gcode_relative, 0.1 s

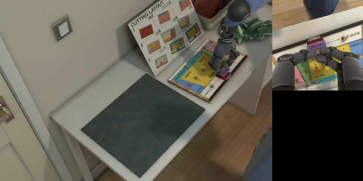R 517 -235 48, 0 5 -100, 33 94 4, 1, tips 0 -14 159, 15 13 161, -15 7 158. Camera -47 860 1313, 48 -44 -76, -75 -66 -9

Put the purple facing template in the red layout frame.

G91 G1 X0.0 Y0.1 Z0.0 A0.0 B0.0 C0.0 S0.0
